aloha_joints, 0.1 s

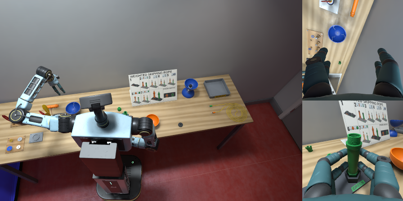R joints -3 18 -77 103 102 95 4, 334 -68 91, 93 -31 -19, -31 -95 3, 20, tips 19 -16 130, 19 20 131, -19 19 130, -19 -17 130. L joints 40 88 -22 111 -91 92 52, 441 424 335, 27 0 -96, 83 50 23, 112, tips 19 66 131, 19 -66 131, -19 -66 131, -19 66 131. Torso joints 768. Base. Camera -445 -237 1541, 55 -2 -84, 2 -100 4
[0.689, 1.544, -0.386, 1.946, -1.583, 1.609, 0.912, 1.00, 0.019, 0.066, 0.131, 0.019, -0.066, 0.131, -0.019, -0.066, 0.131, -0.019, 0.066, 0.131, -0.055, 0.313, -1.340, 1.802, 1.786, 1.654, 0.073, 0.18, 0.019, -0.016, 0.130, 0.019, 0.020, 0.131, -0.019, 0.019, 0.130, -0.019, -0.017, 0.130, 0.768, 0.000, 0.000, 0.000]

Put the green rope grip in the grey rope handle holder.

[0.690, 1.543, -0.386, 1.945, -1.583, 1.610, 0.912, 1.00, 0.019, 0.066, 0.131, 0.019, -0.066, 0.131, -0.019, -0.066, 0.131, -0.019, 0.066, 0.131, -0.056, 0.305, -1.339, 1.769, 1.787, 1.647, 0.098, 0.05, 0.019, 0.008, 0.118, 0.019, -0.018, 0.109, -0.019, -0.017, 0.110, -0.019, 0.015, 0.113, 0.768, 0.000, 0.000, 0.000]
